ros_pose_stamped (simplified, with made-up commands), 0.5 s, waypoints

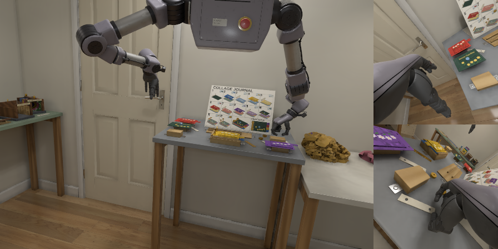R 431 -397 16, 0 0 -100, -10 100 0, 16, tips 16 25 108, 23 68 110, 5 44 74, -11 40 66, -27 38 60. L 291 342 216, 0 0 -100, -100 0 0, 96, tips 15 12 123, 26 -105 124, 5 -106 125, -16 -106 122, -40 -102 103. Base. Camera -1025 68 400, 97 6 -24, 8 -99 7
right_pose: {position: {x: 0.4311, y: -0.3973, z: 0.0161}, orientation: {x: -0.050, y: 0.999, z: -0.001, w: 0.001}}
right_gripper: {position: 0.0157}
right_thumb: {thumb_x: 0.0157, thumb_y: 0.0252, thumb_z: 0.1081}
right_index: {index_x: 0.0228, index_y: 0.0680, index_z: 0.1098}
right_middle: {middle_x: 0.0050, middle_y: 0.0438, middle_z: 0.0742}
right_ring: {ring_x: -0.0113, ring_y: 0.0400, ring_z: 0.0661}
right_little: {little_x: -0.0270, little_y: 0.0376, little_z: 0.0597}
left_pose: {position: {x: 0.2912, y: 0.3425, z: 0.2161}, orientation: {x: -0.707, y: 0.707, z: 0.000, w: 0.000}}
left_gripper: {position: 0.0960}
left_thumb: {thumb_x: 0.0150, thumb_y: 0.0120, thumb_z: 0.1231}
left_index: {index_x: 0.0259, index_y: -0.1054, index_z: 0.1244}
left_middle: {middle_x: 0.0050, middle_y: -0.1062, middle_z: 0.1253}
left_ring: {ring_x: -0.0161, ring_y: -0.1063, ring_z: 0.1217}
left_little: {little_x: -0.0397, little_y: -0.1020, little_z: 0.1032}
base: {forward: 0.0000, left: 0.0000, turn_left: 0.000}

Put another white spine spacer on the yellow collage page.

right_pose: {position: {x: 0.4306, y: -0.3990, z: -0.0011}, orientation: {x: -0.049, y: 0.999, z: -0.001, w: 0.000}}
right_thumb: {thumb_x: 0.0158, thumb_y: 0.0251, thumb_z: 0.1081}
right_index: {index_x: 0.0227, index_y: 0.0680, index_z: 0.1092}
right_middle: {middle_x: 0.0050, middle_y: 0.0435, middle_z: 0.0738}
right_ring: {ring_x: -0.0113, ring_y: 0.0400, ring_z: 0.0664}
right_little: {little_x: -0.0270, little_y: 0.0373, little_z: 0.0602}
left_pose: {position: {x: 0.2917, y: 0.3426, z: 0.2162}, orientation: {x: -0.707, y: 0.707, z: 0.000, w: 0.000}}
base: {forward: 0.0000, left: 0.0006, turn_left: 0.000}
